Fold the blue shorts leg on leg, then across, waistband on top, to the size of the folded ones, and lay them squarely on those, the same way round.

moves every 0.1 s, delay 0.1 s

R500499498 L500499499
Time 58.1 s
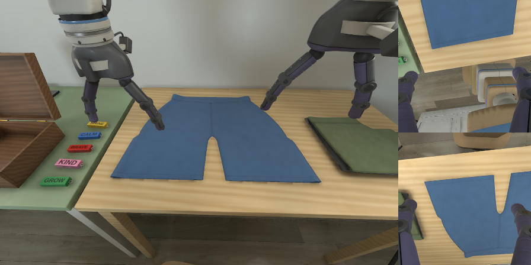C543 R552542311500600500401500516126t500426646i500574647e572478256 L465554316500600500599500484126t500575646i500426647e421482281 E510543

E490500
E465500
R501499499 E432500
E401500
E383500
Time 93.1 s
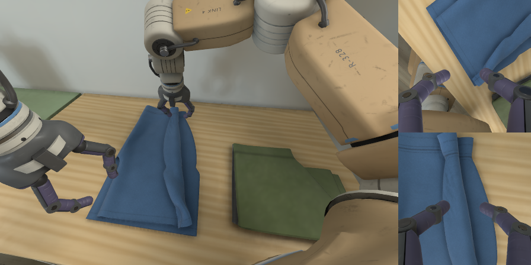C543 R484588366496594535600506494040t500472646i500528646e536509326 L457569288516598512550481584040t500529646i500472646e409497239 E469543

R495500485497498499500 L478494499497482502500e501491492
R496501486497498499500 L478494499497482502500e501493493
R495501486497498499500 L478495500497483502500e502493493
R495501486498498499500 L479495500497483502500e502495495
R496502486498498499500 L479495500497483501500e503495496
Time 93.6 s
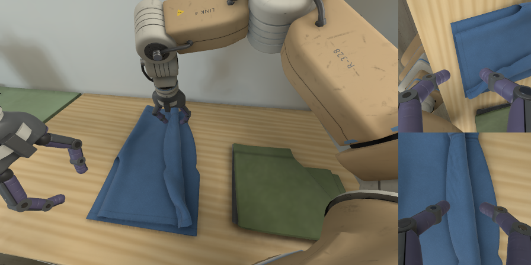C543 R481589358497595530600504497040t500472646i500528646e533508324 L445567288510599510521488597040t500529646i500472646e408493233 E469543

R496502486497498499500 L479496500497483501500e504494496
R496502486497498499500e492499495 L479496500497483502500
R496502487498498499500e492497494 L479496499497483502500
R497502488498498499500e493498495 L479497499497483502500e504498501
R497502488498498499500 L480497500497483502500e507496501
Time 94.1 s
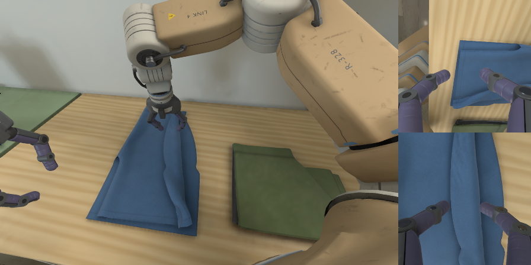C543 R479591351498597526600502501040t500472646i500528646e531508322 L433565289505600507489494599040t500529646i500472646e409490231 E469543

R497502489498498499500 L481497500497483502500e507498503
R497502491 L482497500497485502500e504500504
R498502492499499500500 L483499500498486501500e505500504
R499501493499499500500 L486499500498488501500e507498503
R499501494498499500500 L489498500498490501500
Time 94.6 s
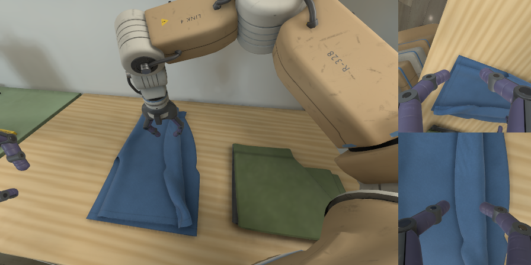C543 R477593347499597523600500503040t500472646i500528646e528508321 L422565289502600502461498592040t500529646i500472646e411489231 E469543

R499500495 L491498500499492501500
R499500496 L493499499499493501500
R500499496 L495499499499495501500
R501499497 L498499499
hold
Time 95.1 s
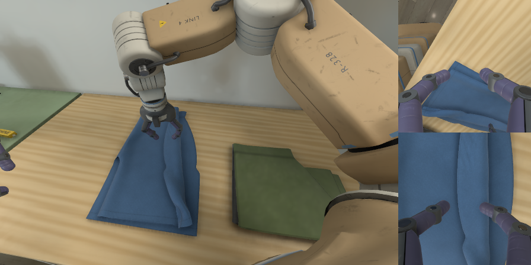C543 R476594344499598521600500504040t500472646i500528646e528508321 L417564289500600500448500586040t500529646i500472646e413489232 E469543

hold
hold
hold
R502500499 L502499499
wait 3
R501498498500499499500
R501499497500499498500
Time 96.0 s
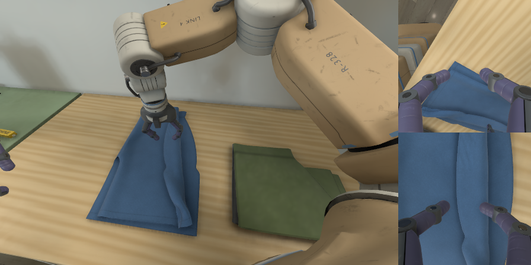C543 R476594344499598521600500504040t500472646i500528646e528508321 L417564289500600500448500585040t500529646i500472646e413489233 E469543

R500500494500500497500
R500501491500500495500
R499502489501499494500
R499504489501499493500
R500508490501499492500e475505482
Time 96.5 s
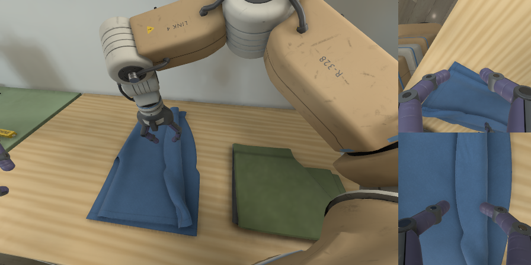C543 R476595341505598521600493506040t500472646i500528646e523509318 L417564289500600500448500585040t500529646i500472646e413489233 E469543

R500510492501500491500e474508480
R500510494501500492500e477512483
R500511496500499494500
R500512498500499496500
R501513499
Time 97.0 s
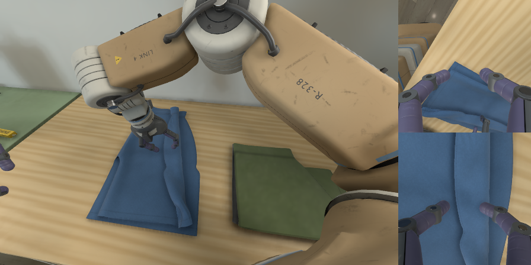C543 R476600338518596523598480506040t500472646i500528646e512513310 L417564289500600500448500585040t500529646i500472646e414489233 E469543

R502511499
R502506499
R501502499
hold
hold
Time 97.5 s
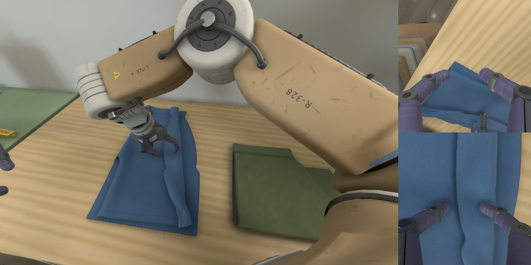C543 R476605338520595523597478507040t500472646i500528646e510516309 L417564289500600500448500585040t500529646i500472646e413489233 E469543

hold
R503499499
R505499500
R507499500
R510499500
R512499501
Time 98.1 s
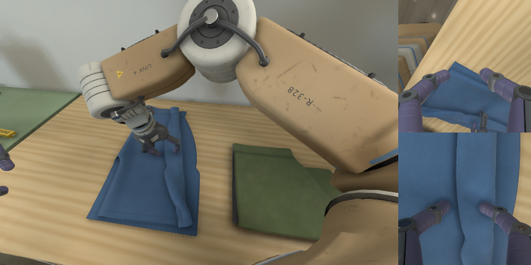C543 R477605338520595523597478507040t500472646i500528646e512516311 L417564289500600500448500585040t500529646i500472646e414489233 E469543

R514498501
R515498501
R516499501
R515499501
R515499500
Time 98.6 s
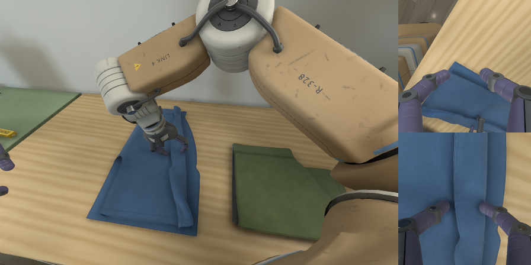C543 R483605339520595523597478507041t500471646i500528646e517513315 L417564289500600500448500585040t500529646i500472646e413489233 E469543

R515499500
R515499501t500501499
R515499501
R514499501
R513499501t500502500
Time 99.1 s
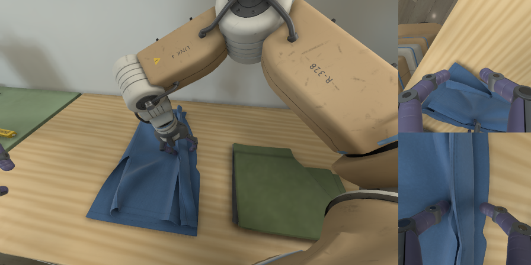C543 R491605339520595523597478507041t500471646i500528646e524511319 L417564289500600500448500585040t500529646i500472646e413489233 E469543

R511499501
R508499500t500501500i500499500
R505498500t500504499i500493499
R503498499t500507498i500489497
R502499499t500505499i500491498
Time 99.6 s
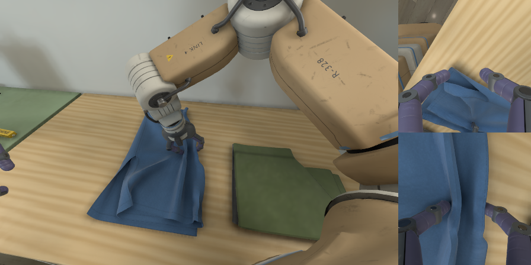C543 R495605340520595523597478507038t500472646i500527646e527510322 L417564289500600500448500585040t500529646i500472646e413489233 E469543

Ri500496499
Ri500500501
Rt500500501
Ri500502501
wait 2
R501497499
R501495499i500501501
